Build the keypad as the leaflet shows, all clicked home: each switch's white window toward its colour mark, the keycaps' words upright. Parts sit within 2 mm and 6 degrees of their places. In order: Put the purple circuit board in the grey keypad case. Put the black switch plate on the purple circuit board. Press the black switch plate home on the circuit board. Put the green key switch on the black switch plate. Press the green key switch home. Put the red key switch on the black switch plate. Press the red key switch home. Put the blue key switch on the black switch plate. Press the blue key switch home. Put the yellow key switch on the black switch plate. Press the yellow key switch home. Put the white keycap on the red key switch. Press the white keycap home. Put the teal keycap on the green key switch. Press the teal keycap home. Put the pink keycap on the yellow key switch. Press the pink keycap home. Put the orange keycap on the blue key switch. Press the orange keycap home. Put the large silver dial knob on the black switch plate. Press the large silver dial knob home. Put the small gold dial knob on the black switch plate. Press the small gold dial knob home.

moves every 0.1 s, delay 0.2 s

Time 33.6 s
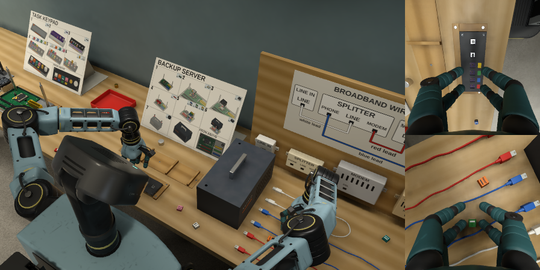C544 R574763413468593480447500585023t519481631i519519631m481519631r481481631e560686359 L443748470500600500446500416029t519522631i519477631m481478631r481522631e374674441

Rt500505500i500495500m500495500r500505500
Rt500505500i500495500m500495500r500504500
Rt500505500r500504500
Rt500505500i500495500m500501500r500499500
Rt500505500i500495500m500501500r500499500
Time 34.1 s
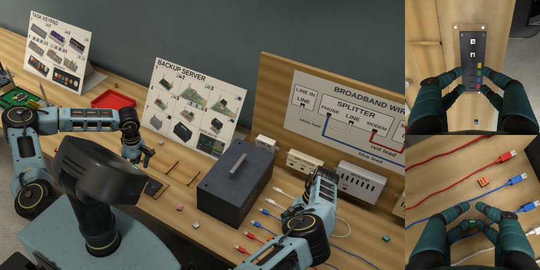C544 R574763413468593480447500585007t519489631i519512631m481513631r481487631e560686359 L443748470500600500446500416029t519522631i519477631m481478631r481522631e374674441

Rt500505500
Ri500495500
Rt500502499i500497499m500496499r500504499
Rt500504497i500492496m500491496r500509496
Rt500502498i500496497m500494498r500506498
R500498498
R499495498
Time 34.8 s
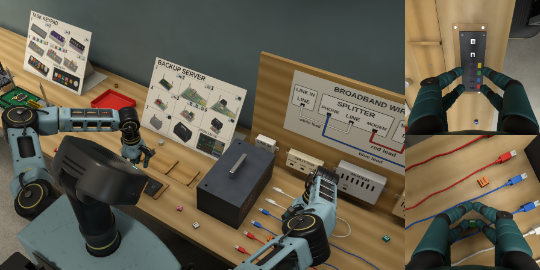C544 R574763413468593480447500585000t519494631i519507631m481512631r481488631e560686359 L443748470500600500446500416029t519522631i519477631m481478631r481522631e374674441

R498483497500499500500i500497499
R493471495500498500500
R478465487500495500500
R461467476500491501500
R446475467500486501500
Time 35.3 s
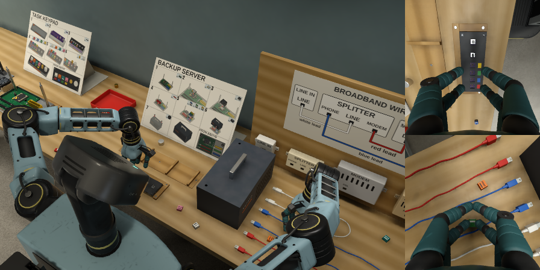C544 R573758413469593480446500584000t519494630i519507631m481512631r481487631e561683357 L443748470500600500446500416029t519522631i519477631m481478631r481522631e374674441

R437483463500483501500
R432488464500481501500e506476478
R430490469500481501500
R430489480499482501500
R433488491499484501500
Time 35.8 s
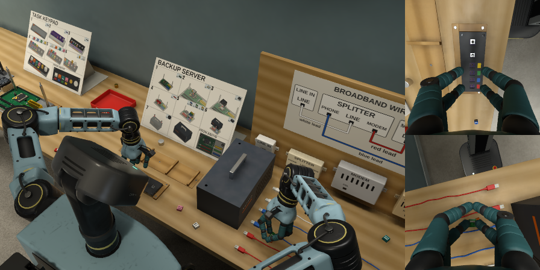C544 R553750401473593475432500573000t519494630i519507631m481512631r481487631e567670344 L443748469500600500446500416029t519522631i519477631m481478631r481522631e374674441

R440488501499487501500
R450490507499491501500
R467493506500494501500
R482496503
R494498500500499501500
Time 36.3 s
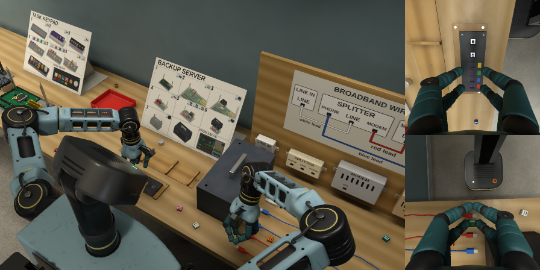C544 R526745398480593469417501556000t519494630i519507631m481512631r481487631e564664348 L443748470500600500446500416029t519522631i519477631m481478631r481522631e374674441

hold
hold
hold
hold
hold
B500505500
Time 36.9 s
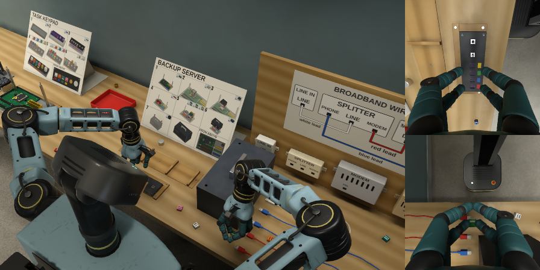C544 R523744399479593469416500555000t519494630i519507631m481512631r481487631e562664351 L443748470500600500446500416029t519522631i519477631m481478631r481522631e374674441

B500514500
B500526500
B500536500
B500545500
B500552500
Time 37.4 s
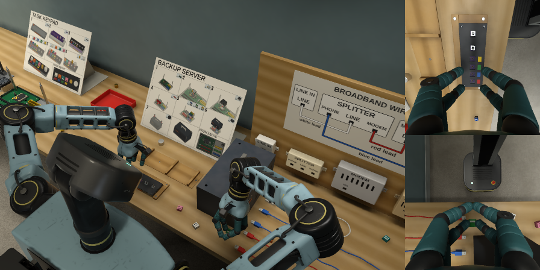C544 R518744402479593469416499555000t519494630i519507631m481512631r481487631e558664353 L438748473499600501446500416029t519522631i519477631m481478631r481522631e370674444

L499500499 B500558500
B499562500
B499565500
B500565500
B500564500
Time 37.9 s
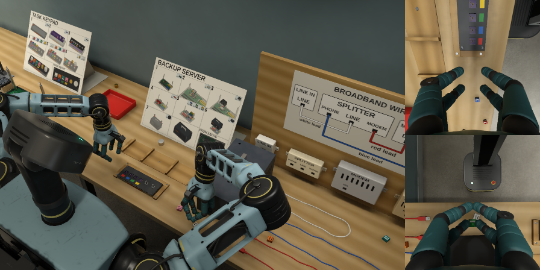C544 R493744418479593469416500555000t519494630i519507631m481512631r481487631e535664368 L413748489500600500446500416029t519522631i519477631m481478631r481522631e347674459

B500561500
B500557500
B500550500
B499542500
B499533500
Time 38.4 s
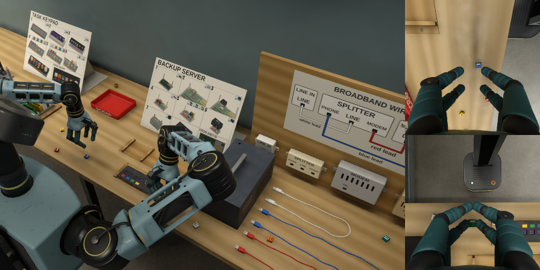C544 R466744435480593469416500555000t519494630i519507631m481512631r481487631e508664386 L386748506500600500446500416029t519522631i519477631m481478631r481522631e320674476

B500523500
B500512500
hold
hold
hold
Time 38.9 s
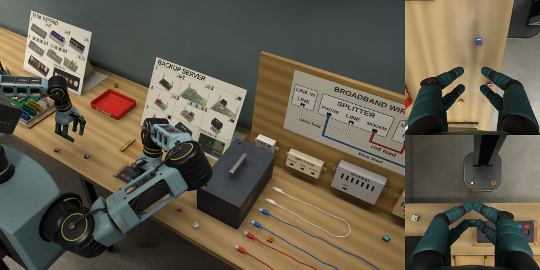C544 R455744442480593468416500555000t519494630i519507631m481512631r481487631e495664393 L375748513500600500446500416029t519522631i519477631m481478631r481522631e307674485

hold
hold
hold
hold
hold
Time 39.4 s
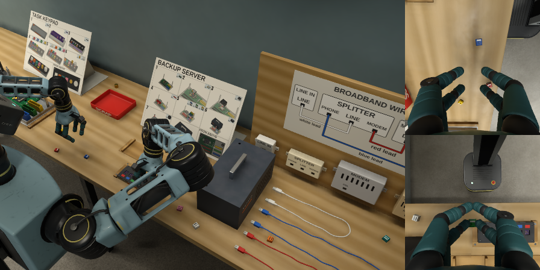C544 R455744442479593469416500555000t519494630i519507631m481512631r481487631e495664394 L375748513500600500446500416029t519522631i519477631m481478631r481522631e307674484

R493500509
R486501520
R477503534
R471504542
R468504546
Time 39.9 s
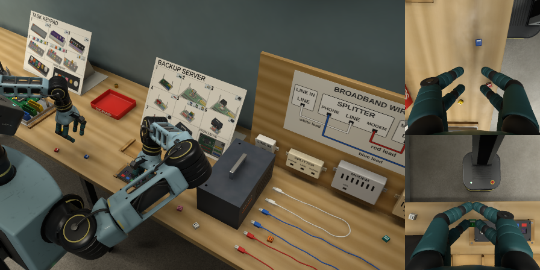C544 R453744445479593468416500555000t519494630i519507631m481512631r481487631e493664396 L376748512500600500446500416029t519522631i519477631m481478631r481522631e307674484

R468506546
R471511540
R476516534
R483520523
R490523513
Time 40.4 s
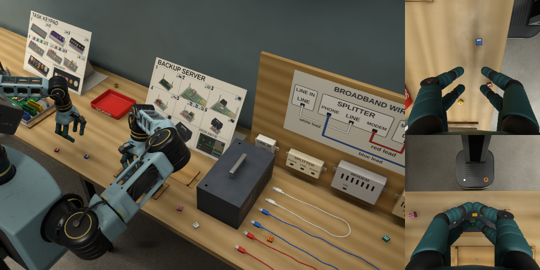C544 R442747462480592468416501555000t519494630i519507631m481512631r481487631e480670413 L375748513500600500446500416029t519522631i519477631m481478631r481522631e307674484

R496521505
R499517501
R500510499
R500505499
hold
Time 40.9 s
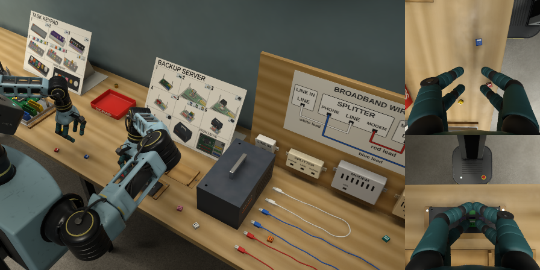C544 R437756469479593468416500555000t519494630i519507631m481512631r481487631e473676419 L375748513500600500446500416029t519522631i519477631m481478631r481522631e307674484

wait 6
R501499498
hold
hold
hold
R501502499
R501505499500501500500
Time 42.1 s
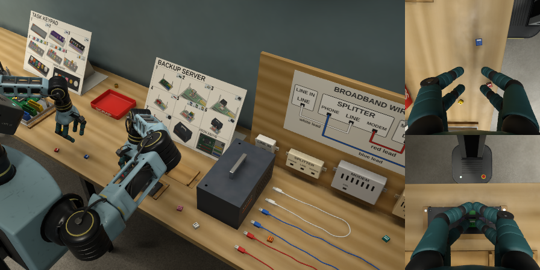C544 R437756469479593469416500555000t519494630i519507631m481512631r481487631e473677419 L375748513500600500446500416029t519522631i519477631m481478631r481522631e307674484

R501507498
R501507498
R501506498
R501505499
R500504499
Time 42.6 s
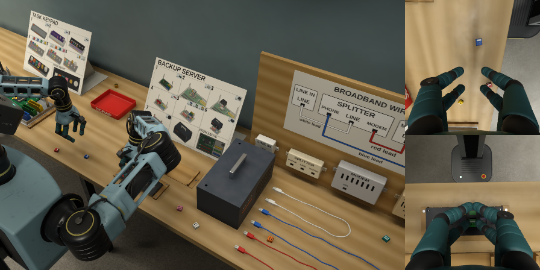C544 R438759469479593469417500555000t519494630i519507631m481512631r481487631e473678419 L375748513500600500446500416029t519522631i519477631m481478631r481522631e307674484

hold
hold
hold
R500500499
hold
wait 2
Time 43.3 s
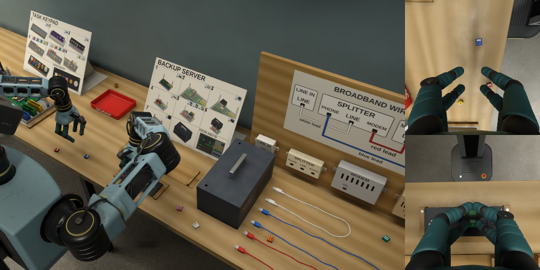C544 R438759469479593469417500555000t519494630i519507631m481512631r481488631e473679419 L375748513500600500446500416029t519522631i519477631m481478631r481522631e307674484

Ri500497499m500496499r500504499
Rt500496500i500502499m500500499r500500499
Rt500490501i500509500m500505500r500495500
Rt500487500i500512500m500507500r500493500
Rt500490501i500510501r500493501
hold
Rt500498500r500498500
hold
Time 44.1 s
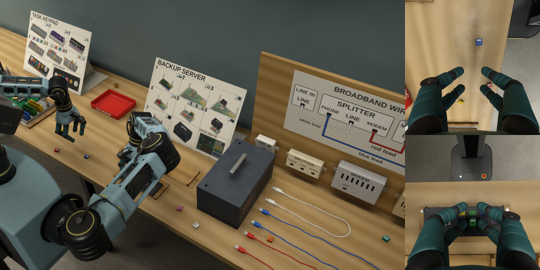C544 R438760469479593469417500555018t519482631i519517631m481518631r481482631e473679419 L375748513500600500446500416029t519522631i519477631m481478631r481522631e307674484

Ri500501500
R501500498
R500498498
R500493498
R500489498
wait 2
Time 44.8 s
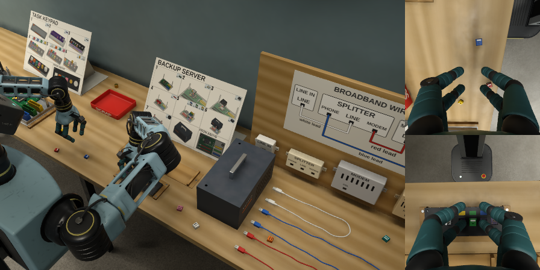C544 R438759469479593469417500555023t519481631i519519631m481520631r481480631e473679419 L375748513500600500446500416029t519522631i519477631m481478631r481522631e307674484

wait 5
R500500499t500501500i500499500m500499500r500501500
R500501499501499499500t500507498i500489497m500489497r500510497
R501500498501488499500t500504500i500495500m500495500r500504500
R502500497501476499500t500504500i500496500m500496500r500504500
R503499497500463500500t500502501i500498501m500498501r500502501
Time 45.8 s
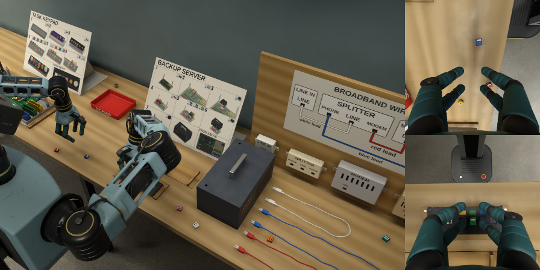C544 R438757469479593469417500555019t519482631i519518631m481518631r481482630e473678419 L375748513500600500446500416029t519522631i519477631m481478631r481522631e307674484

R504500497500457500500t500504501i500497501m500497501
R504500497500461500500i500496501m500496501r500503501
R503500498500469500500t500505500i500496500m500496500r500504500
R502501498500481499500t500506500i500495500m500495500
R501503498t500506500i500494500m500494500r500505500
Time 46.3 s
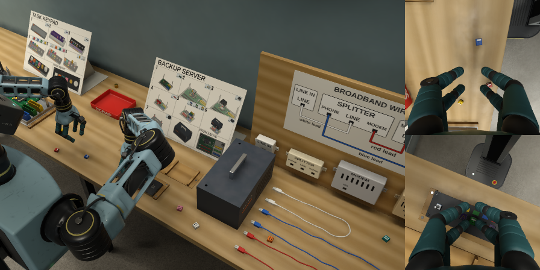C544 R439757468493593464402500518008t519488631i519512631m481512631r481487631e468678421 L375748513500600500446500416029t519522631i519477631m481478631r481522631e307674484

R501505498t500505500m500495500
R501505498r500504501
R501506498r500505500
R501508498t500505498i500492497m500494498r500505498
R502508498
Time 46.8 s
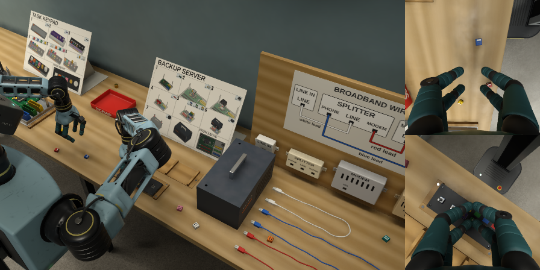C544 R440758468502593463400501496000t519494632i519507632m481506631r481492631e467678422 L375748512500600500446500416029t519522631i519477631m481478631r481522631e307674484

R502508498
Rr500506497
hold
Ri500494497
Rt500504498
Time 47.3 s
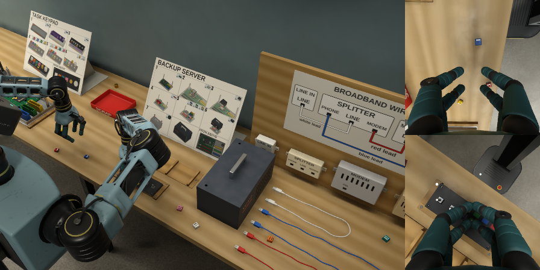C544 R439759468502593464400501495000t519494632i519507632m481505630r481490632e467679422 L375748512500600500446500416029t519522631i519477631m481478631r481522631e307674484

R503503499
R503499499
R502496499t500503498i500494497
R502494499
hold
Ri500495497
hold
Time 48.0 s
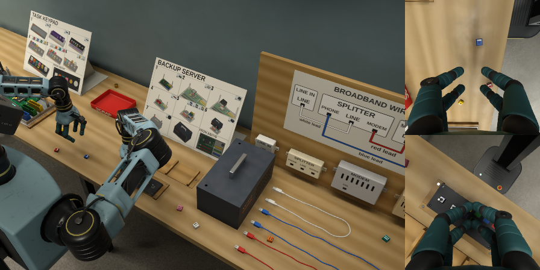C544 R440758468502593464400501496000t519494631i519506632m481505631r481492631e467678422 L376748513500600500446500416029t519522631i519477631m481478631r481522631e307674484

Rm500496498
Ri500495498
Rt500502499
R500496499r500504498 L497495499500498500500t500497499i500504499m500504499r500497499
R500491499i500495498 L490488500499493499500t500494498i500509497m500509497r500492498
R503482497i500496498 L483487501499482497500t500498499i500503499m500503499r500498499
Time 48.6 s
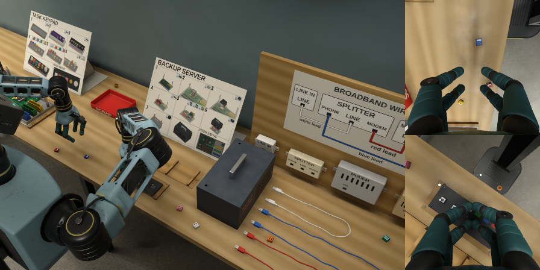C544 R440757468502593463400501496000t519494631i519507631m481504631r481492631e467678422 L375748513500600500446500416029t519522631i519477631m481478631r481522631e307674484

R510474493 L479492502498467493500t500496499i500506498m500506498r500494498
R523472486m500497498 L478500501497454491500t500501501i500500501m500500501r500500501
R541476478 L479505501498446489500t500497500i500505499m500505499r500495499
R555483471 L482507500499444489500t500502501i500497502m500496502r500503502
R561488468 L483507500501443489500m500496501
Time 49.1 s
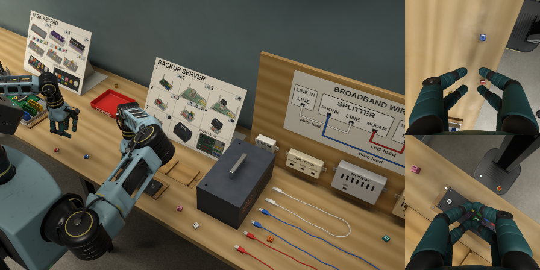C544 R443750466502593464400501496000t519494631i519507631m481504631r481491631e470673420 L369745513506600499474501404017t519518630i519484629m481484629r481516629e299676480

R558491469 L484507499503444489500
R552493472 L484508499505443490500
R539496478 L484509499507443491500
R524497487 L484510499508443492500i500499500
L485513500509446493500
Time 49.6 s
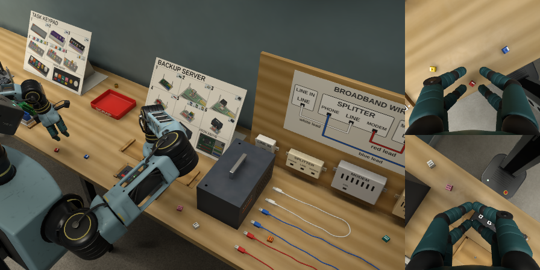C544 R465745455502593464400501496000t519494631i519507631m481505630r481492631e486667406 L362748514519598512552501414021t519519631i519481631m481481631r481519631e287682469

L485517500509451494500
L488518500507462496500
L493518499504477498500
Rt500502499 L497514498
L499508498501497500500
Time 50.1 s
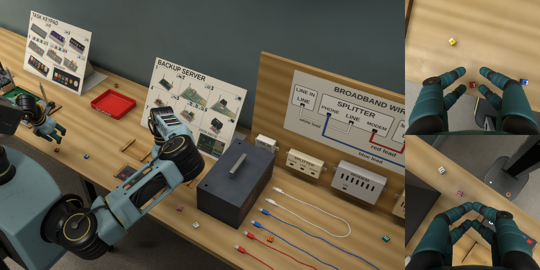C544 R471744452502593463400501496000t519494631i519507631m481505630r481492631e489667403 L356754515510593534596500471023t519520631i519481631m481481631r481519631e283684464

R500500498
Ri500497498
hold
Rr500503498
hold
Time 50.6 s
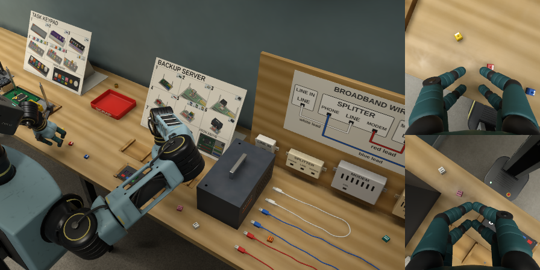C544 R471744452502593463400501496000t519494631i519507631m481505630r481492631e489667403 L355758515508593537598500480023t519520631i519481631m481481631r481519631e283685465

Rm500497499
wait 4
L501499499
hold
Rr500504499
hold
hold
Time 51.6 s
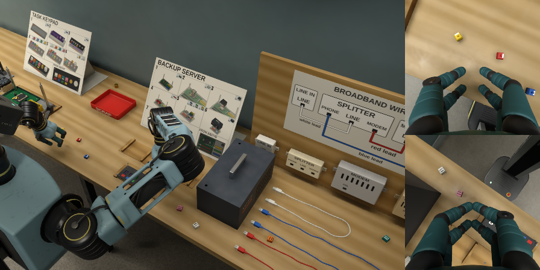C544 R471744452502593463400501496000t519494631i519507630m481505630r481491630e489667403 L355758515508593537598500480023t519520631i519481631m481481631r481519631e284685465

L505490502
L511481506
L524479514500502500500
L534485520500505500500
Re500501500 L540493524500506500500e535487535
L539500524500507500500
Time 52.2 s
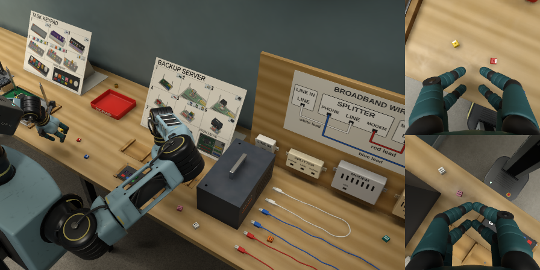C544 R471744452502593463400501496000t519494631i519507630m481505630r481492631e489667403 L359753518508593537598500479023t519520631i519481631m481481631r481519631e285684468

L532506520
L524511514501504500500
L514514507
L507513502
L502509500
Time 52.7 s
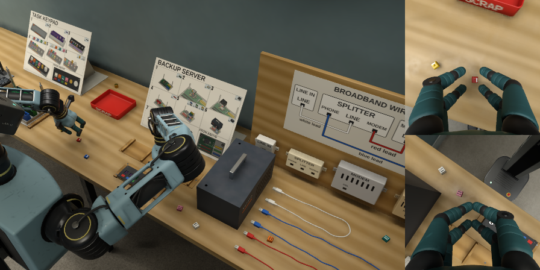C544 R471744452502593463400501496000t519494631i519507630m481505630r481492631e489667403 L373755527510593535596500472023t519520631i519481631m481481631r481519631e299680480

L500504499500500499500
L500501499
hold
hold
L501503500
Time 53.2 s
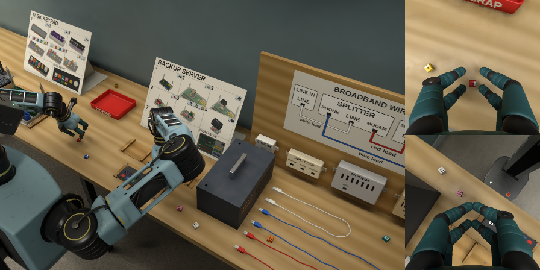C544 R471744452502593463400501496000t519494631i519507630m481505630r481492631e489667403 L374758527511593536596500471023t519520631i519481631m481481631r481519631e301680482

L502507502500501501500
L502510502
L501511500
L500510499
L500507499
L500505499
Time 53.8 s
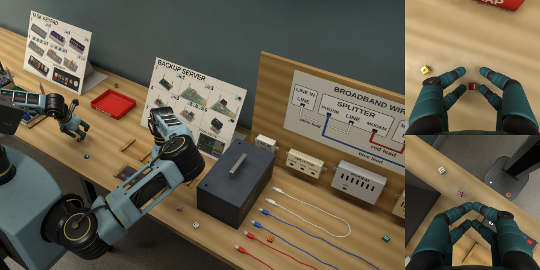C544 R471744452502593463400501496000t519494631i519507630m481505630r481492631e489667403 L375760528511593535595500470023t519520631i519481631m481481631r481519631e303681483

hold
hold
Lt500496500i500506500m500504500r500495500
hold
Lt500496500m500504500r500495500
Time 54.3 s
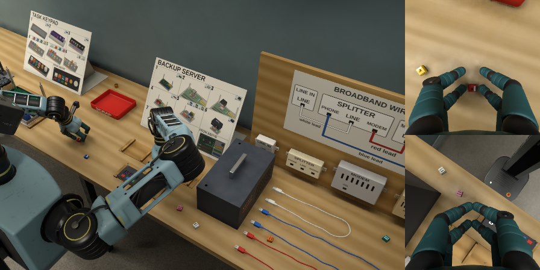C544 R471744452502593463400501496000t519494631i519507630m481505630r481492631e489667403 L374763528511593535595500470023t519520631i519481631m481481631r481519631e303682483

Lt500496500i500506500m500504500r500495500
Lt500496500i500506500m500504500r500495500
Lt500496500i500506500m500504500r500495500
Lt500495500i500506500m500499500r500500499
Lt500496500i500506500m500499500r500500499
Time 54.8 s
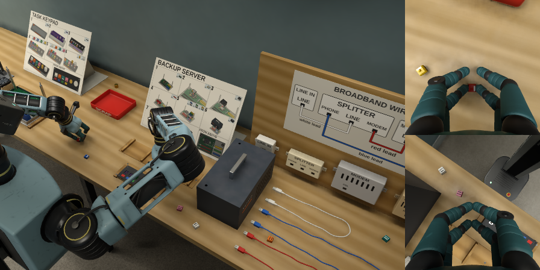C544 R471744452502593463400501496000t519494631i519507630m481505630r481492631e489667403 L374763528511593535595500470009t519514631i519488631m481485631r481513631e303682483

Lt500495500
Lt500495500
Lt500497500i500502499m500501500
Lt500498498i500507497m500506498r500495498
hold
